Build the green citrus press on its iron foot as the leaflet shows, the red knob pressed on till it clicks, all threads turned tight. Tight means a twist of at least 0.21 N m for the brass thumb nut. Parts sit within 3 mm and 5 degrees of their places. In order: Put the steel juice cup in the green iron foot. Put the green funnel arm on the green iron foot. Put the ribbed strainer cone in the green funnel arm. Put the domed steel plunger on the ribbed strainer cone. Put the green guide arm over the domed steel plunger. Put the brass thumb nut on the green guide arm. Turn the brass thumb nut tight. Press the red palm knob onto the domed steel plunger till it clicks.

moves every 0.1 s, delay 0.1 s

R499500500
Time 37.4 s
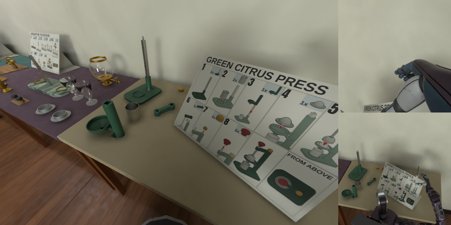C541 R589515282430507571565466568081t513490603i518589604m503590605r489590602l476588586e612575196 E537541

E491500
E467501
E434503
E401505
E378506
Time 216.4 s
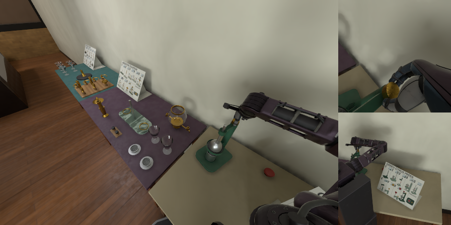C543 R583606346500600500554500584028t512518605i520558606m505558606r492534556l482533550e612559272 E486543

Rt501516496i499495498m500495497r500500498l500501499
Rt502526492i498491497m500491496l500500498
Rt503528490i498488496m500488495r500500497
Rt502526491l501500498
Rm499487495r500500498l501501498
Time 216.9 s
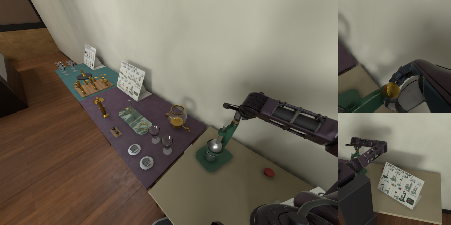C543 R583606346500600500554500584023t513521604i520556605m505557605r492534553l482533548e612559272 E486543

Rr500500498
Rt502526491r500500498l500500498
hold
Rr500500498l500500498
hold
Rr500500498
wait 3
Rr500501499l500501499
hold
Re501497500
Re501496500
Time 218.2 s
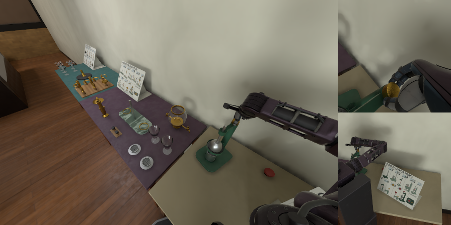C543 R583606346500600500554500584023t513521604i520556605m504556605r492534548l482534543e612559272 E486543

R500499500500505500500t501526491r499501499l500501500
R500499499500512500500
R500499499500513500500
R500499499500508499500e498486506
Re500494504
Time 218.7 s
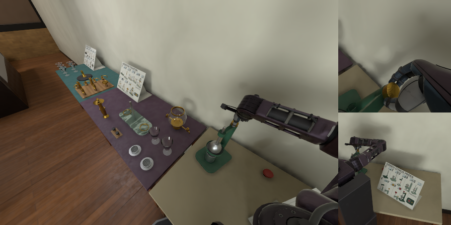C543 R583610346499600500564500577023t511520604i520556605m504556605r491535547l482535543e611559274 E486543

Re501500501
Re501501500
Re501500500
Rt504526491i498489497r500501500e500501500
Re499500499
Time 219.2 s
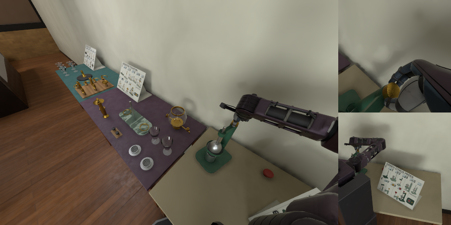C543 R583608346500600500565500576023t511520604i520555605m504556605r491535547l482535543e611556275 E486543

hold
R500499499
hold
Rt510525491e500499499
Rt512525491e500499499
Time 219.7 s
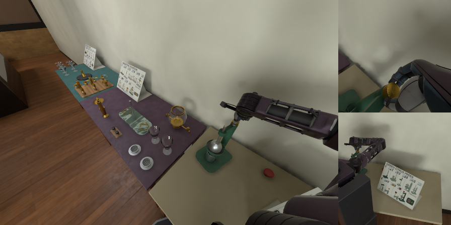C543 R583607346500600500566500576023t511520604i520555605m504556605r491536547l482535543e611554275 E486543

Rt511525491e500499499
Rt508525491m501490495e500499499
Rt505523492m501492496e499499499
Rt502521493e499499499
Rt501520493i499488496m500492497e499499500
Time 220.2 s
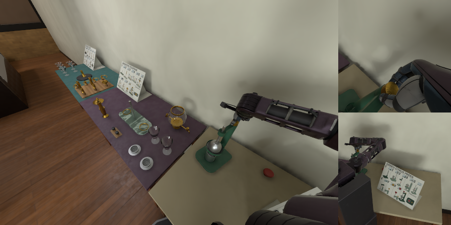C543 R584608346500600500566500575021t522521604i519556605m505554604r491536547l482535543e610554275 E486543

hold
hold
hold
R495500500500505501500
R497499500500510501500
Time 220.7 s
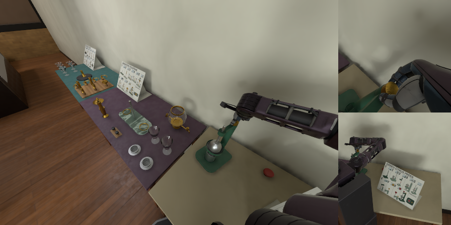C543 R583607346500600500566500575021t522522604i520556605m505555605r491536547l482535543e610554276 E486543

R498499500500512500500e492472511
R498499500500510499500
R498499501500507500500
hold
hold
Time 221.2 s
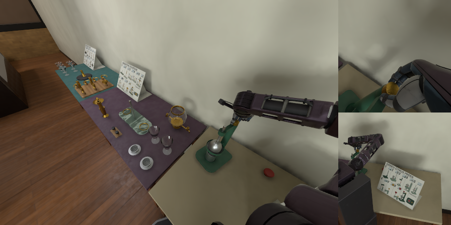C543 R583607346500600500577500564021t521522604i520556605m505556605r491536547l482535543e607545280 E486543

Rt508519493
Rt505509498i499495499m500496499
Rt499500500i500501500m500501500
Rt496497500i500503500m500503500
Rt496495500i500505500m500505500
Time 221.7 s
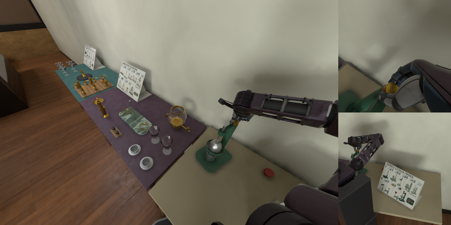C543 R583607347500600500577500564022t524522604i520556605m505556605r491536547l482535543e607545280 E486543

Rt495494500i500506500m500506500r500499502l500499502
Rt494495501m500505500r500498503
Rt494498501r500498505l501498504
Rt495500500m500501500r500500504l500499503
R499499499500493500500r500500502l500500503
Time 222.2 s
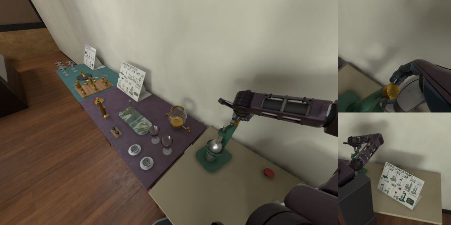C543 R583607347499600500577500564036t516515605i520563605m505563605r491534550l482534545e607545280 E486543

R499498498500483499500r500500502l500500502
R499498498500470500500t499500500
R499499499500457500500r500500502l500500501
R500499499500450500500r500500502l500500501
R500499500500448500500e510523471
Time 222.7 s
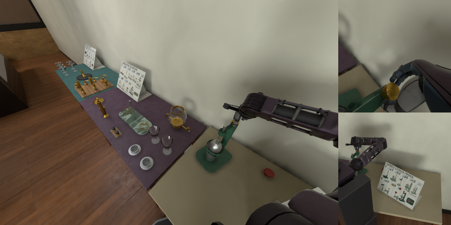C543 R583607346500600499547501588035t513516604i520563605m505563605r492534554l482533549e612554271 E486543

R499499500500448500500e506506482
R499500500501449500500
R498499501501455501500
R499499501501465501500
R498499501501476500500
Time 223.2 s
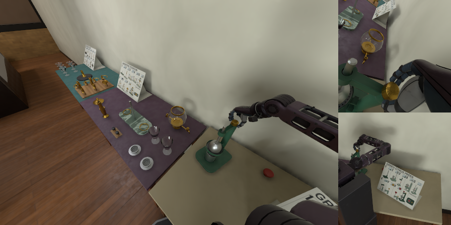C543 R583607346500600499462501592035t513516604i520563605m505563605r492534555l482533549e615560263 E486543

R498499500500488500500
hold
R499500499500500500500
hold
hold
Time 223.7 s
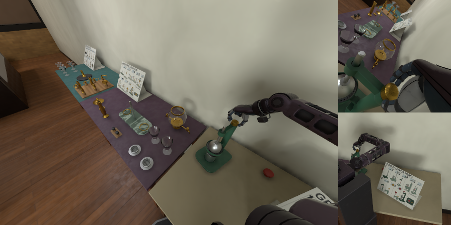C543 R583607347500600500442500582035t513516604i520563605m505563605r492534555l482533549e614558265 E486543

Rt500504500i500496500m500495500l501499501
hold
Rt500504500i500496500m500495500
Rt500499500i500496500m500495500
Ri500496500m500495500
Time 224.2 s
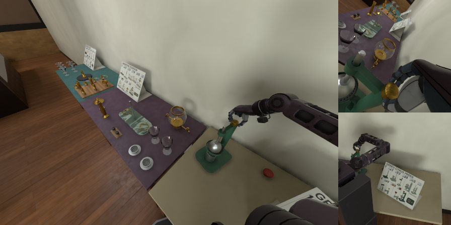C543 R583607347500600500443500582028t513518604i520559605m505558605r492534556l482533550e614558265 E486543

Ri499496500m500499500
Rt500507499i499499500m500497499
Rt501518496i499495498m500493497r500500498l500500498
Rt502524493i499491497m499489495
Ri499490497r500500497l501500498
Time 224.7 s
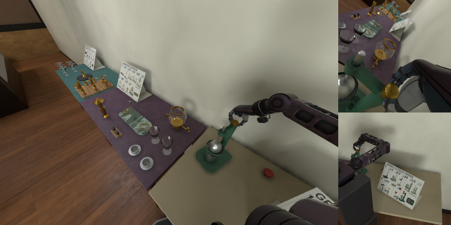C543 R583607347500600500443500582025t513519604i520557605m505556605r492534555l482533549e614558265 E486543

R499499500500501500500t501522494i498489497m499488495l501500498
R499499500500508500500r500500498
R499499500500514499500r500500498l500500498
R499499500500511499500t502524492i499489497m500487495r500500498l500500498
Rt504526491i499488496r500500498
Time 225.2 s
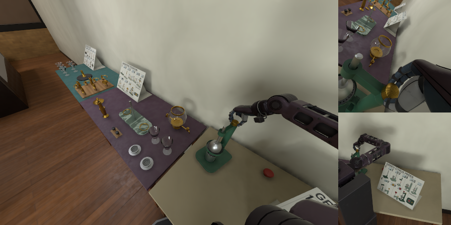C543 R583607347500600500453500588024t511520604i520555605m505556605r492534551l483533546e615559264 E486543

Rr500500498l500500498
Rr500500498l500501498
hold
Rt512525491r500501499
hold
hold
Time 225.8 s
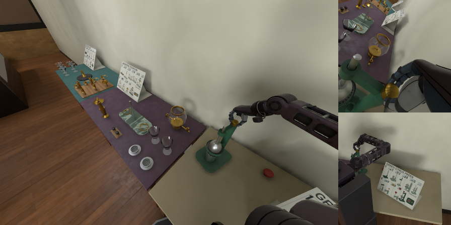C543 R583607347500600500454500589023t514520604i521555605m505556605r492534548l482534544e615559264 E486543

Rt508523492
hold
Rm500489495
Rt503522493
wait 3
R499499499500515500500
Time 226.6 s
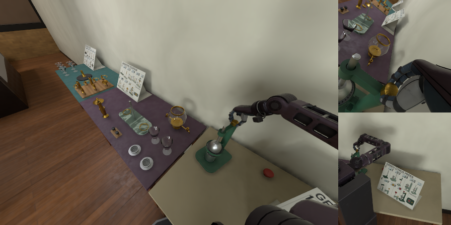C543 R583607347500600500454500589022t520520604i521555605m506554605r492534548l482534544e614559263 E486543

R499499498500529500500
R499499498500536500500
R499499499500536500500
R499499499501536500500
R500499499501535500500
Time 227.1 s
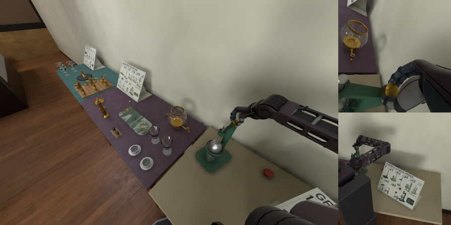C543 R583607347500600499503501600023t517520604i521555605m506556605r492534548l482534544e615559263 E486543

R500499499500523500500
hold
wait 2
Rt507511498i498495499m499493498
R500498499t499500500i499500500m500499500
Rt500498500i500502500m500502500
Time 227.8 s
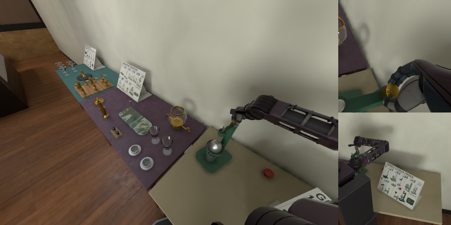C543 R583607347500600500528500596024t514520604i521554605m507557605r492534548l482534544e614557267 E486543

R500497499t500496500i500504500m500504500
R499489499t500491499i500510500m500510499r500500502l500500501
R501481498t499480499i500524499m499521499r500499503l500500503
R514484493499502498500t499479500i499524500m499522500r500499503l500499502
R531495487498505495500t499486500m499515500r500499503l500499504
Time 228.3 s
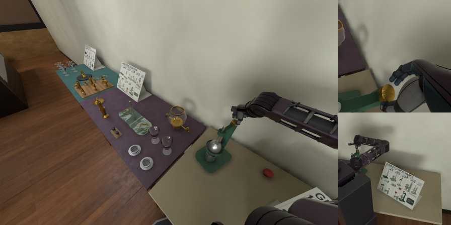C543 R584603347500600500529500596047t514509604i522567605m507569605r492534550l482534545e614557267 E486543

R543514482498508493500
R547530479497510492500r500500502l500500503
R545540477496511491500
R542543477495512491500r500500502
R539545477495512490500
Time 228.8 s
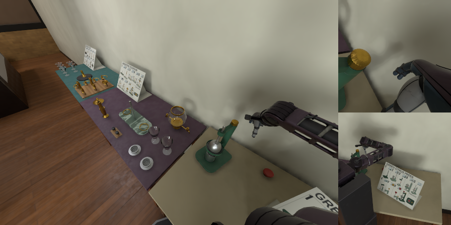C543 R604612338511599494542501591077t513495604i520584605m506584605r492533554l482533549e616562256 E486543

R539547476495513490500
R538547475494513490500r500501501e500493509
R536547476494513490500e498490518
R534549476493512491500e496495525
R532550476494511492500e493502530
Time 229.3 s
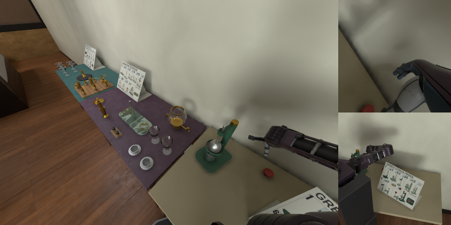C543 R625636325524595480562500579077t513495604i520584605m506584605r492534555l482533549e616560257 E486543

R528549478495510494500e490507533
R523546481495508495500e487513532
R515539486496506496500e487519528
R508532490498504497500
R503519494
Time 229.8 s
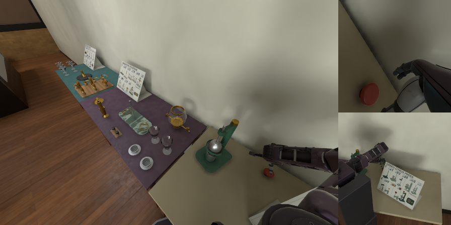C543 R639659314530590467573501568077t513495604i520584605m506584605r492534556l482533549e611564272 E486543

hold
hold
hold
hold
R499504501499500500500t500506500i499493500m500495500
R499509501
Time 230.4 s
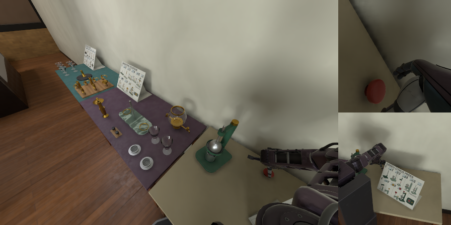C543 R640665312530589466575500567077t513495604i520584605m506584605r492534556l482533549e609567276 E486543

R499514501i500494500m500495500
R499515500t499505500i500494500m500495500e494514506
R499514500t499505500i500494500m500495500
R499511499t500505500i500494500m500495500
R499507500t500505500i500494500m500495500
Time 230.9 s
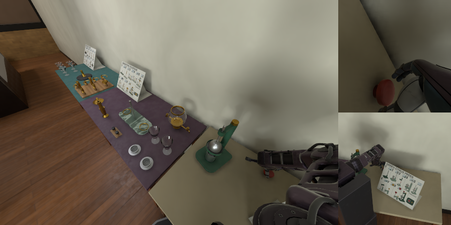C543 R641671313530589465575501567059t513503604i520573605m506576605r492534556l482533549e606572279 E486543

R499504500t500505500i500494500m500495500
Rt500505500i500495500m500495500
Rt500504500i500495500m500495500
Rt500499500i500500501m500495500
Rt500499500i500501500m500495500
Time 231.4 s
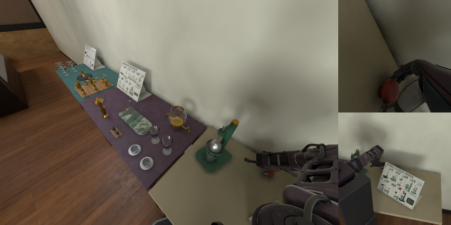C543 R641674313530589466575501567045t513509604i520566605m506568605r492534556l482533549e605574280 E486543

Rm500495500
Rt500501500i500499500m500499500
Rt501512499i500494499m500496498r500500499
Rt501523496i499489498m500492497r500500497l501500498
Rt502529494i499487498m499487496
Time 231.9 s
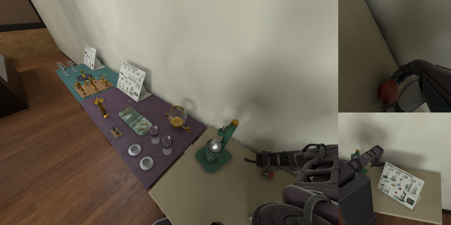C543 R641674313530589466575501567042t513510604i520565605m506564605r492534555l482533549e605574280 E486543

Rt502527494
Rt502528494i498485498m500485496r500500498l500500498
R499498499t501520496i499489498m500489497r500500498
R499497499t501520497m500490498r500500498l500500498
R499492500i499490498r499500498l500501498
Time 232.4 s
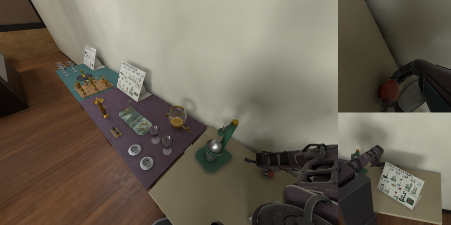C543 R641673313530589466575501567040t513511604i520564605m505563605r492534551l482533546e605574280 E486543

R499486500r499500498
R496474499500498500500
R491459498500495500500t501521496r500501498l500501498
R482448497500490500500t501522496m500490497
R472442497500485500500t501525495i498489498m500488497
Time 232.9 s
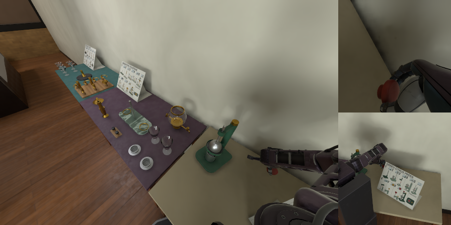C543 R638660312532589467571500570041t513510605i521563605m505563605r491534549l482534544e610566273 E486543

R463441499500480500500t502528493i498487497m500487496r500501499
R458443502500476500500t502529493
R454446506500473500500i498486497r500501499
R452449508500471500500m500486496r500501499e503487469
R450451510499470500500e502490474
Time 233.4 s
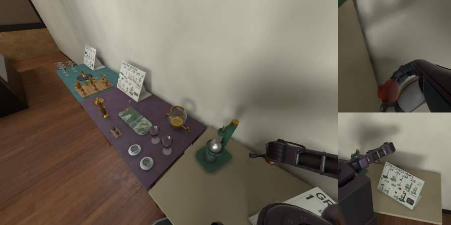C543 R619631314542589483538500592040t513511605i520563605m505563605r492536547l482535543e617553252 E486543

R448452512499469500500e501491481
R447454515500469500500e500494490
R447457517500470501500
R446459519500471501500
R444461521500472501500
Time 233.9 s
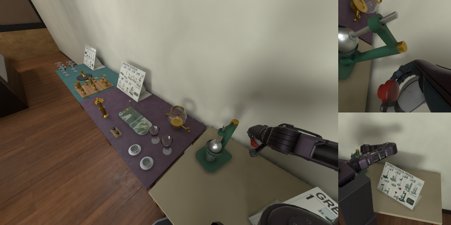C543 R593608322545589506486500599040t513511605i520563605m505563605r492536547l482535543e617549245 E486543

R446465522500475500500
R448469523500479500500
R454478522500484500500
R462489519500489501500t501525495i499488498m500488497
R475497512500493501500t500520496i499490498m500490497
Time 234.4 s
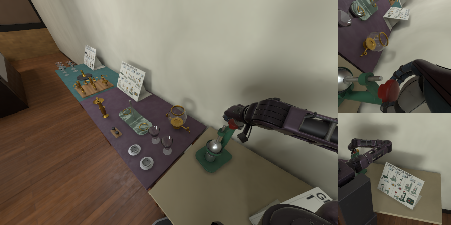C543 R568593333540589522451500587040t513511605i520563605m505563605r492536547l482535543e616552260 E486543

R488500505500497500500
hold
hold
R499501499500500498500
R499501499501500497500
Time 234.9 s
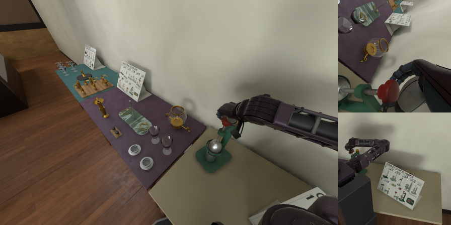C543 R564593336539589524448500585040t512510604i520563605m505563605r492536547l482535543e614554267 E486543

R498502499501500496500
R499502499501500496500
R499505499500500497500
R499508500
R499510500
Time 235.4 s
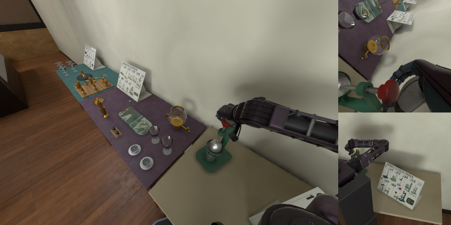C543 R564594335544586525447502585040t512510604i520563605m505563605r492536547l482535543e613555268 E486543

R499510500
R499509499
R499508499
R498508499
R499510500t504524496i498490498m500489497
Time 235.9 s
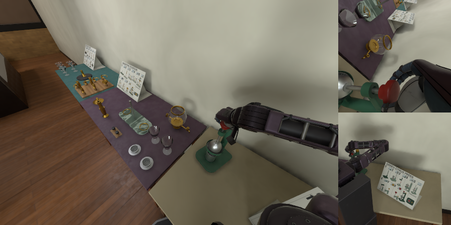C543 R564599335544586525448502585040t510511604i520562605m505564605r492536547l482535543e613555268 E486543

R499511500t506526495i498490498m501487497
R500511500t507529493i499490498m501486496
R500511501t506528494i499489498
R500510501i499490498
R500505501
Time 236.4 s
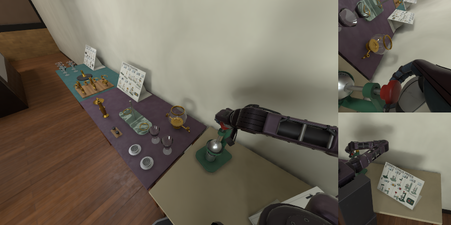C543 R564600336545586526448501585038t507511604i520559605m504564604r492536547l482535543e614556269 E486543

R500501501
R500498501
R500495500
R499494500
R498494500t503528494i498489497m500486497
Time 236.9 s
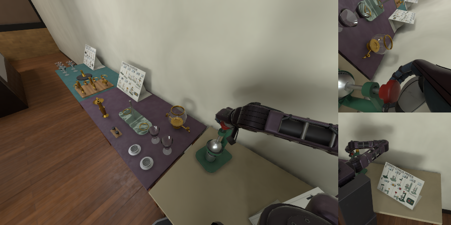C543 R564598335544586524448503585039t510511604i520560605m505564604r492536547l482535543e613555268 E486543

hold
hold
hold
R498499499497500500500
R497499498495500499500
